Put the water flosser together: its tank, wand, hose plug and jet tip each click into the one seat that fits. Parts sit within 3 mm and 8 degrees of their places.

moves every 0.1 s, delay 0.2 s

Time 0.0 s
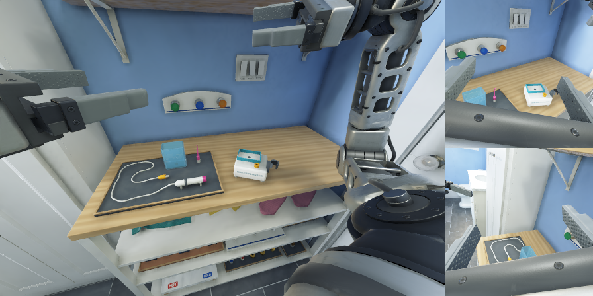C534 R514493336402507516512462592110e584559322 L463513303541507591590512458110e399566236

hold
R494508503497503498500 L500491500
R484519508492507495500 L500476500
R474531514487511492500 L500470500
R468540518484515489500 L500474500
R465544519484516489500 L500483500
R465544519485516492500e508478499
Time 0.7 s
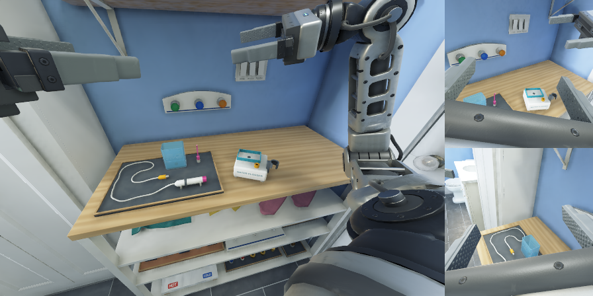C534 R505503340406519526521474594110e586558320 L463503303541507591590512458110e398558240

R465545519487516493500e487493512 L500499500
R464545519487516493500e467505523
R463545519487517493500e455511526
R464545518488519493500
R464544518488521493500
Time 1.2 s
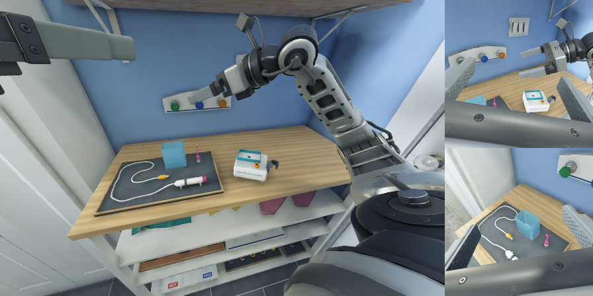C534 R486528350422543545547494588110e584552324 L463500303541507591590512458110e399554241

R464544519487523493500e445507517
R465545519488525493500
R466545518489526493500
R466543516490526493500e443501503
R468541515491526494500e450489502
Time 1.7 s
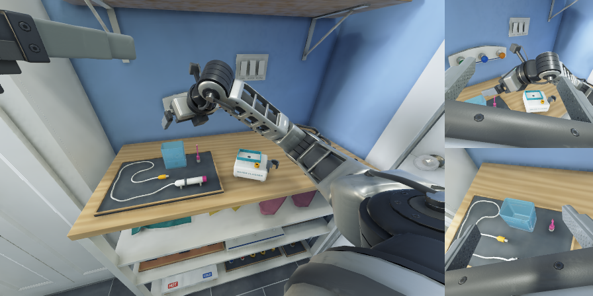C534 R466552360452564559579503561110e555558333 L463500303541507591590512459110e399554242

R474534513494522495500e461484501
R482524509496516496500e470488499 L500500500
R490513505498510498500e482491499
R496505502
hold
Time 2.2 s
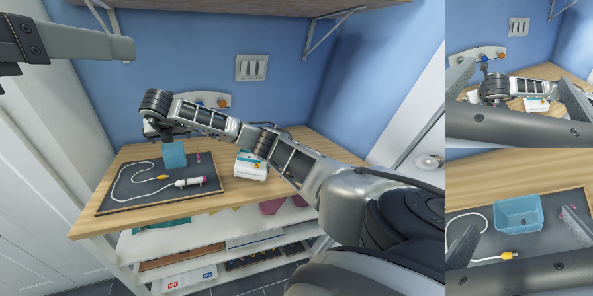C534 R452571367483575564597500526110e531554334 L463500303541507591590512458110e399554241

hold
R497512506499500500500e502497501
R495524513e503498501
R496529515
R496528514
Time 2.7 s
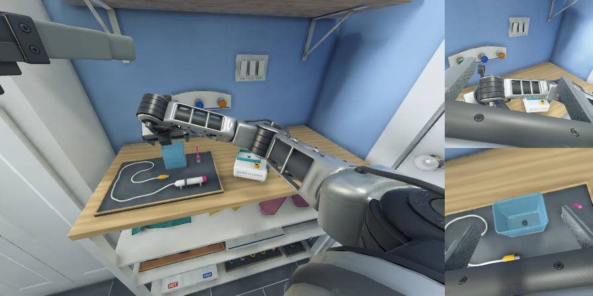C534 R451575369484576563597500524110e529552334 L463500303541507591590512458110e399554241

R496527513
R497525513
R497521511
R498515508
R499508504
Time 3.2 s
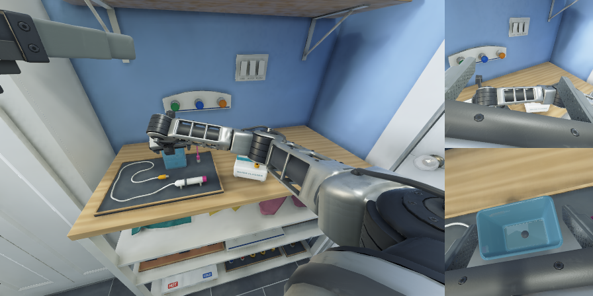C534 R449589377485576563597500524110e529556333 L463500303541507591590512458110e399554241

R500503501
hold
R500500500500500501461
hold
R500499500500500500500
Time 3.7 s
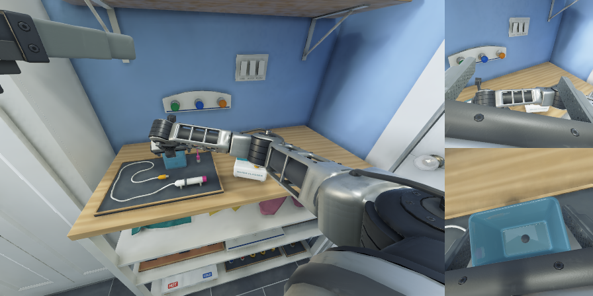C534 R448593378484576563597500524110e528558332 L463500303541507591590512458110e399554241

hold
hold
hold
R500490500
R500480500
R500470500
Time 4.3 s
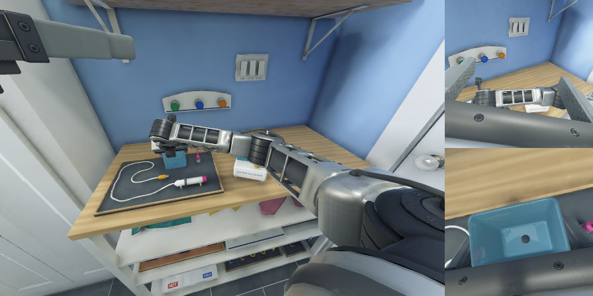C534 R449592378484576563597500524085e528558332 L463500303541507591590512458110e399554241

R500463499
R500455499
R500452500
R500453500
R500459500
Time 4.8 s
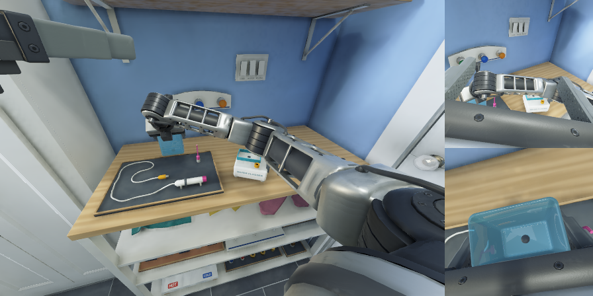C534 R448572378484576563597501524085e527550334 L463500303541507591590512458110e399554241

R500469500
R499480500
R500491500
R500497501
hold
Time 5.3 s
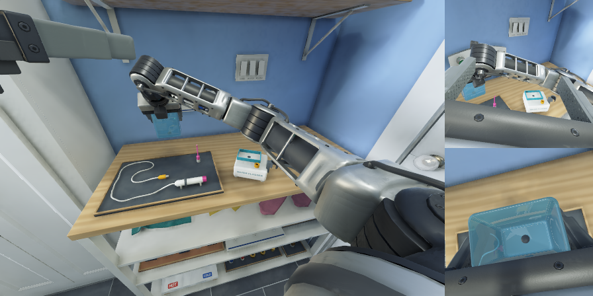C534 R448555378484576563597500524085e524540334 L463500303541507591590512458110e399554241

hold
B500500499
B500500492
B500500480
R502500500 B500500465
B500500452
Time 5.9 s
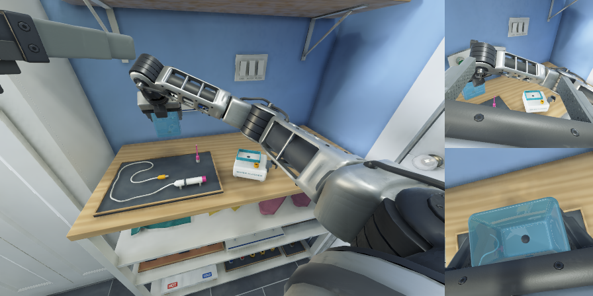C534 R448555378484576563597500524085e524540334 L463500303541507591590512458110e399554242

L501500501 B500500441
R501500501 B500500434
L501500500 B500500429
B500500428
B500500431
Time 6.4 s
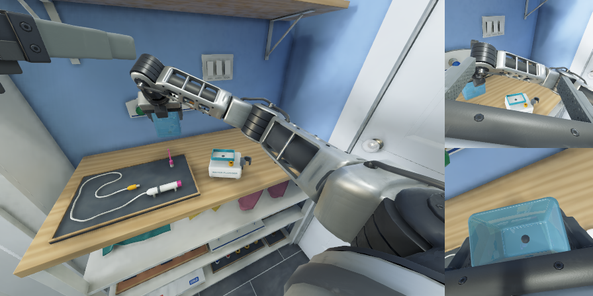C534 R449555378484576563597500524085e524540334 L463500303541507591590512458110e399554242

R500499499 B500500436
B500500444
B500500455
B500500468
R498500499 B500500482
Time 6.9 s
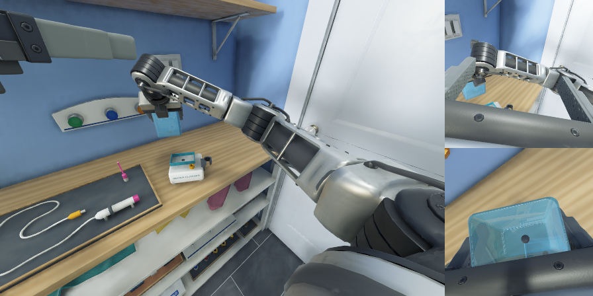C534 R449555378484576563597501524085e524540334 L463500303541507591590512458110e399554242

L499500499
R498500499
hold
hold
hold
